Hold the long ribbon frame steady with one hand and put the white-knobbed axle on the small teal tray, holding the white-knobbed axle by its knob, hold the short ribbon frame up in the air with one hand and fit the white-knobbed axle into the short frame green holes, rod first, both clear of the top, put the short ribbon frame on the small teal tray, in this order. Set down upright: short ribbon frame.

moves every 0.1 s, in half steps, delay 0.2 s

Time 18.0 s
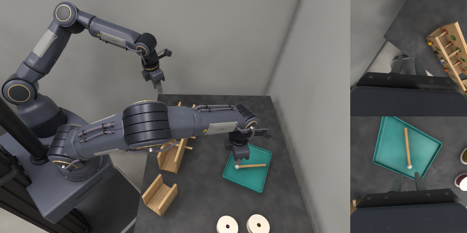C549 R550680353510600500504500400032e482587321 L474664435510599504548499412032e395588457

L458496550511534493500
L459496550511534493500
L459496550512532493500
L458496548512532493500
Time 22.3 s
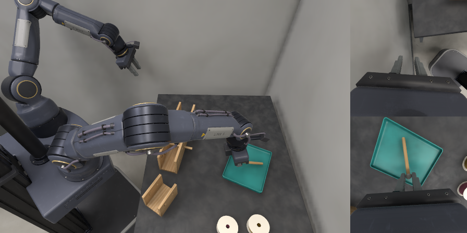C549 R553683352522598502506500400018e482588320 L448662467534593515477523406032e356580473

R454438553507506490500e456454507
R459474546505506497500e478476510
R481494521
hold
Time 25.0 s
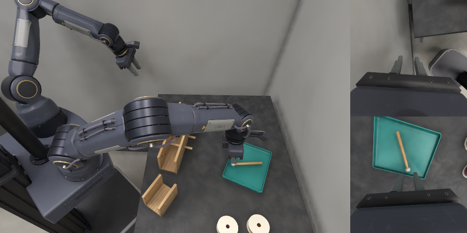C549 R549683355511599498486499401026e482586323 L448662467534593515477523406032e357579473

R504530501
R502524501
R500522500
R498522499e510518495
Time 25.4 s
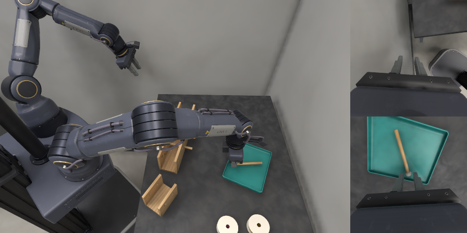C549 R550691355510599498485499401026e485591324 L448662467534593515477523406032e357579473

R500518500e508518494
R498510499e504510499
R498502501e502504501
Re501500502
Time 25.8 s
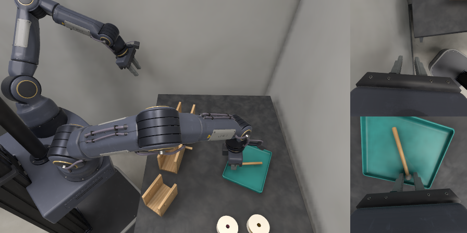C549 R551696355510599498485499401026e487594324 L448662467534593515477523406032e357579473

R498498499500500500474
hold
hold
hold
hold
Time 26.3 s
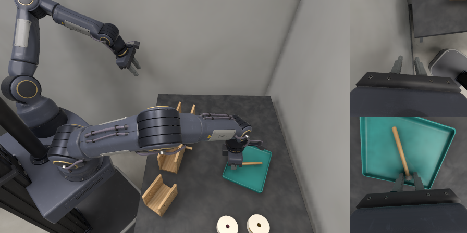C549 R551696355510599498485499401021e487595324 L448662467534593515477523406032e357579473

hold
R498470499502500494500
R498440499504500487500
R496416499504500480500
R496404501505498478500
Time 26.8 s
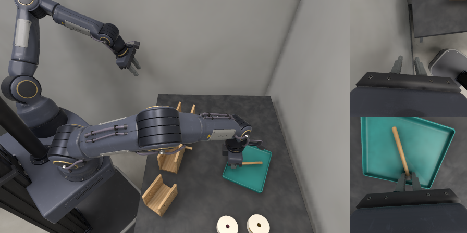C549 R551694355512599498485500401016e486593323 L448662467533593515477523406032e357579473

R488398513506500479500
R475408528507502483500
R457434552507504490500
R441464570507508496500e471470512
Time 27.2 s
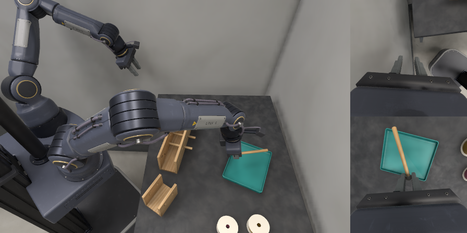C549 R550675356527596502486506401016e475578321 L448662467534593515477523406032e357579473

R434484580508508500500e483482516
R433496582509508505500
R431498581508508507500
R431498581508508507500
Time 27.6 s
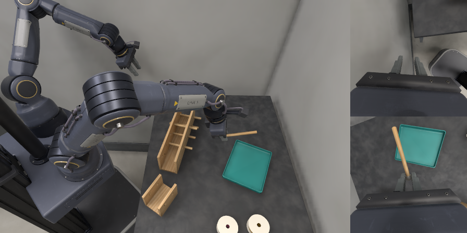C549 R538665370532595506481512403016e467570324 L448662467534593515477523406032e357579473

R431498581509508505500
R430498583511508505500
R433498582511508505500
R434500580508508507500
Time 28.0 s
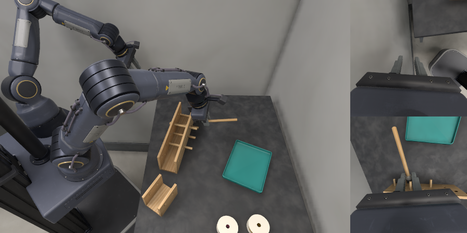C549 R524665388528595510475518405016e465568330 L448662467534593515477523406032e357579473

R430498583508508507500e510504535
R431498581509508505500e510506535
R431498581509508505500e509506540
R434500580509508505500e508508549
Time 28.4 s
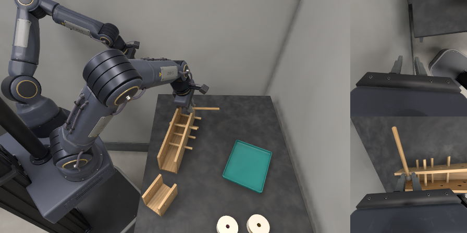C549 R507665409524596516467523409016e467568339 L448662467534593515477523406032e357579473

R435512581506508506500e513514559
R440528574501508509500
R458556550491506510500
R474580530482506511500
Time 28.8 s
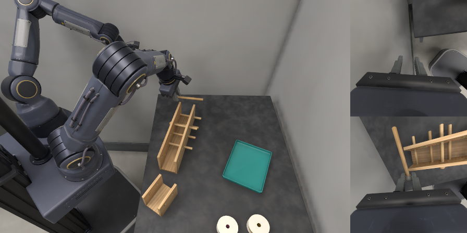C549 R495666425522596519461526412016e468570348 L448662467534593515477523406032e357579473

R490582512480504511500
R496572501483502507500
R499560498486502506500e523546541
R499546498488502505500e520540531
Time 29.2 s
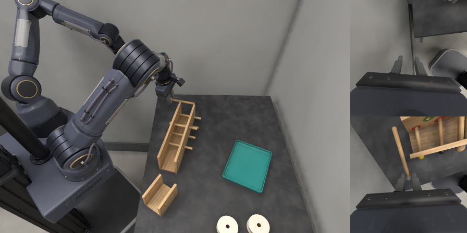C549 R489682433514599507455513412016e474579364 L448662467534593515477523406032e357579473

R499536498493500504500
R498526499
R500522500
R500518500500500500510
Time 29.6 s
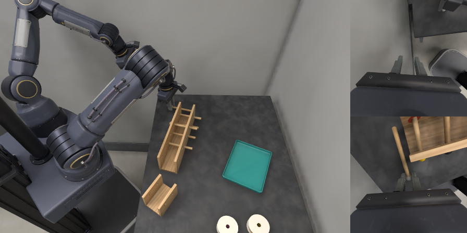C549 R489694432510599498454503411016e478588372 L448662467534593515477523406032e356579473

R498510499500500500506
hold
hold
hold
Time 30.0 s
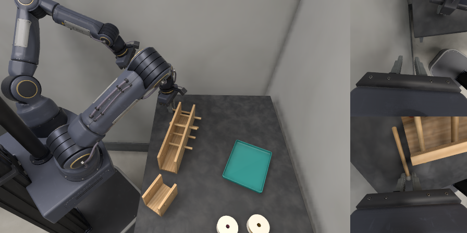C549 R489697433510599498454503411020e479589373 L448662467534593515477523406032e356579473

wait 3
R498470499
R496438499502500499500
R496412501510500495500
R499402498515498492500e477446445
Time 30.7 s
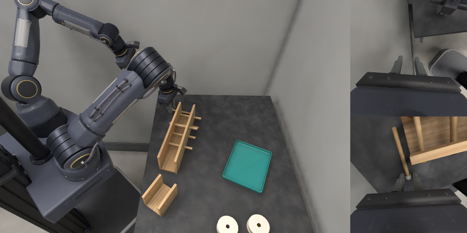C549 R489695432510599498454503411022e478588372 L448662467534593515477523406032e356579473

R501396490517498491500e473444431
R501402475517500493540 L501500496
R499430443510500495540 L515508484497500503500
R495462413501502496540 L535516467496502507500
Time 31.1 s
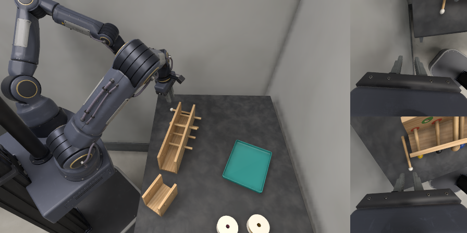C549 R488672431516598510456516412022e470573356 L448662467534593515477523406032e357579473

R496488398496504499540 L552524453493502508500
R494496391494506500540 L562530442491502508500
R494500391491504501540 L565532438491502510500
R494500391491504501540 L567532437490502512500
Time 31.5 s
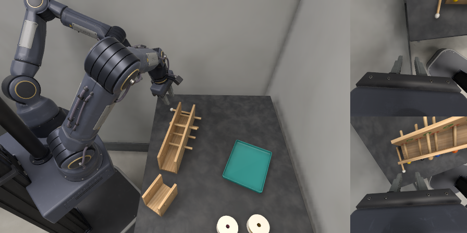C549 R488664415519598511455519413044e463566343 L455666461530595511475519405032e367583473

R494500389493504502540 L567532437490502512500
R492498391494506500540 L562530440493502510500
R491498393492506500532 L552526447493502508500
R493500393492504500500 L545522455494500506500
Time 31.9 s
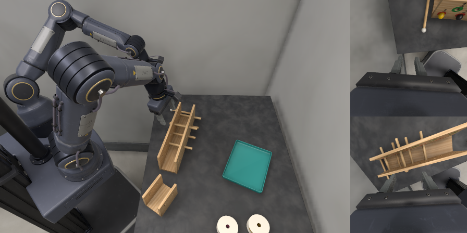C549 R487664391518598505452514413078e452560330 L470673447521598503472509404032e387593469

R492500395491504501500 L538518466494500505500
R491498393491504501500 L530514471495502503500
R492498395492504500500 L524510478495502503500
R493498393492504500500 L518508482
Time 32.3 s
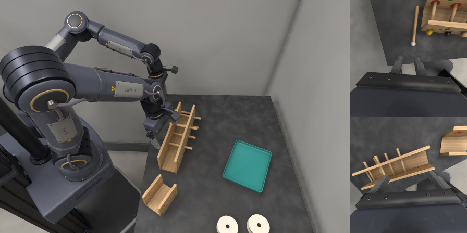C549 R486665368518598499449509415110e437556321 L481679437515599498471503404032e400601463

R493498393494504500500 L509504490
R491498393494506500500 L501500496500500500500
R491500401492506500500
R493502408492504500500
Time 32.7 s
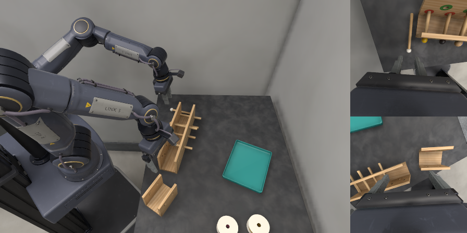C549 R485665344518598494446505416110e424554319 L485681433513599496470500404032e405605459

R495506421494502500500
R499512441496502501500
R500520465496502501500
R499524483
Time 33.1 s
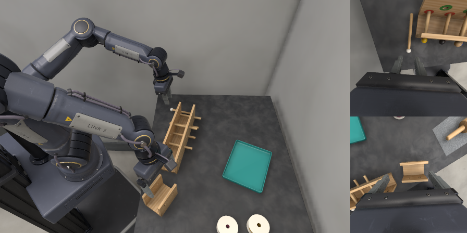C549 R483666324518598489444501417110e418553319 L485681433513599496470500404032e405605459

R498514493
R498504499
hold
hold
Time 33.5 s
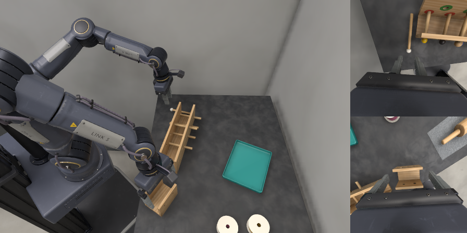C549 R484670319517598487443499418110e422554320 L485681433513599496471500404032e405605459

hold
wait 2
R501514498501500498500 L500522500
R505530497 L502546499
R507536498 L502550499
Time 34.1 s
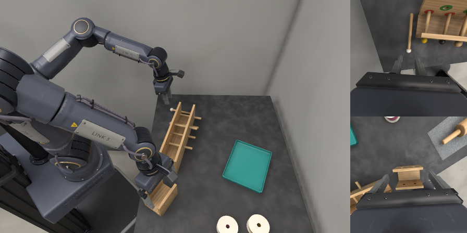C549 R484670319517598487443499418110e423554320 L485681433513599496471500404032e405605459

R505532497 L502542499
R503528497 L501532498
R503526497 L500526500
R503524497 L500524500
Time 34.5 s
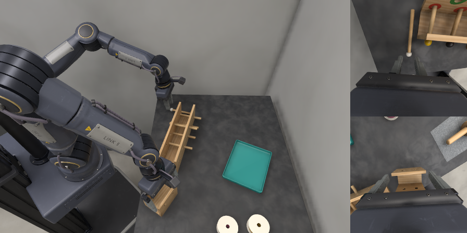C549 R485678319518598487443500418110e432555321 L486691433513599496471500404032e407611459

R501520496 L501522498
R499510498 L501512498
hold
hold
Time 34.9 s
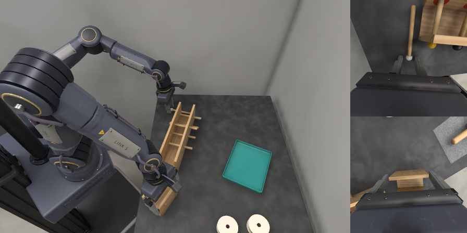C549 R487683318518598487443500418110e439557321 L487697433513599496471500404032e409614459

R498498501500500500460 L496498499500498500468
R498498499500500500460
R498498499501500498460
R498498499501500498460
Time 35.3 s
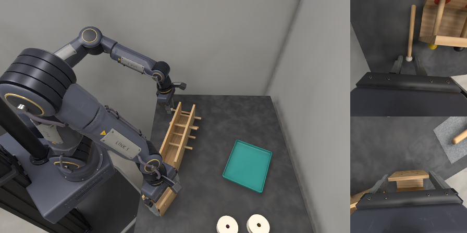C549 R486684318518598488443500418110e440557321 L487697433513599496471500404032e409614459

R498498501500500500490
R498500501500500500490
R498498499500500500490
hold
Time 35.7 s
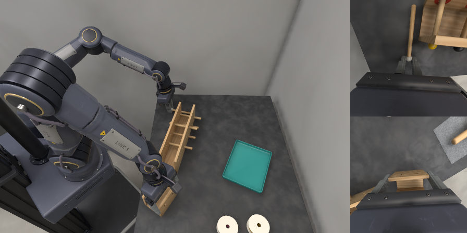C549 R487684318518598488443500418099e440557321 L487697433513599496471500404016e409614459

hold
hold
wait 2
R498472499 L493470502502500494500
R498442499 L491440503503500490500
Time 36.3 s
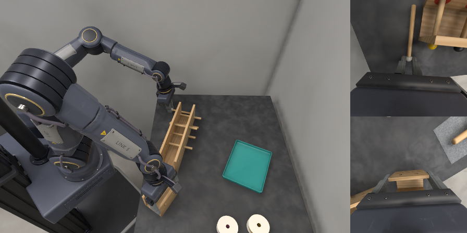C549 R487684318518598488443500418099e440557321 L487697433513599496471500404016e409614459

R501416504 L486410504504500487500
R509408511500502500500 L487402502504500487500
R528408525500506500500 L492396500512504483500
R545420539500510500500 L502404494519510481500
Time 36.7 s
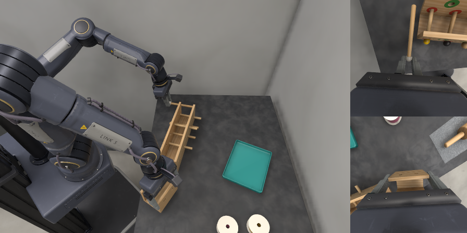C549 R487670318518598487443500418099e428554321 L485683433521598498472505404016e404606461

R558440549500512500500 L512424489523514480500
R568450559500514500500 L519442487525516480500
R569456561500514500500 L522456484527518481500
R567456560500514500500 L522458484526518483500
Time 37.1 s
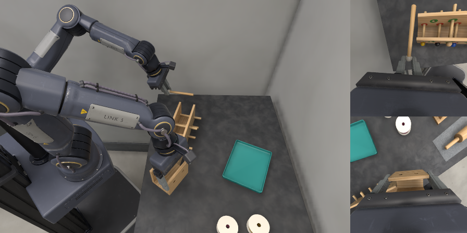C549 R498655327516598486436500423099e423554319 L487665432535593510466522409016e397592459

R569456561500516500500 L522456484529518482500
R569456561500516500500 L522456484529518482500
R568456559498514499500 L522456482527518481500
R567456560498514499500 L522456482527518481500
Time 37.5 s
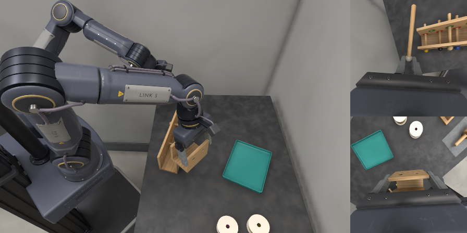C549 R514645341514598484428499431099e438556321 L492656428549584523458545421016e397586452

R567458560500514500500e574530525 L522456482527518481500
R563460555500512500500 L522454482527518481500
R555464546500512500500 L521456479527518481500
R547468544501510498500 L521454479527518481500
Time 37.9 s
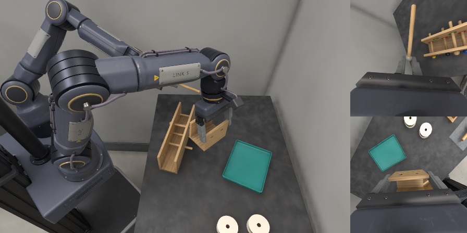C549 R529636354511598482421497439099e453561327 L498646424564571530457566438016e397581446

R539474537501508498500 L521454479529518482500
R529478528500506500500 L520456481526518483500
R523482522498506499500 L519460481524516484500
R517484518 L519462479521514486500
